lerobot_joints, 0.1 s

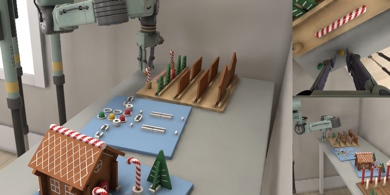R joints 32 104 -88 133 -78 83 127, 513 201 38, 0 0 -100, -46 -89 0, 29. Torso joints 618. Base. Camera 1005 -1017 474, -34 85 -40, 92 39 3
{"j1.pos": 32.5, "j2.pos": 103.6, "j3.pos": -87.5, "j4.pos": 132.6, "j5.pos": -78.0, "j6.pos": 82.6, "j7.pos": 127.3, "grip.pos": 24, "t1.pos": 618.0, "forward.pos": 0.0, "left.pos": 0.0, "turn_left.pos": 0.0}

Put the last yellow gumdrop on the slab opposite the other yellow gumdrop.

{"j1.pos": 32.2, "j2.pos": 103.0, "j3.pos": -89.0, "j4.pos": 132.8, "j5.pos": -79.5, "j6.pos": 81.9, "j7.pos": 127.6, "grip.pos": 24, "t1.pos": 618.0, "forward.pos": 0.1, "left.pos": -0.1, "turn_left.pos": 0.0}
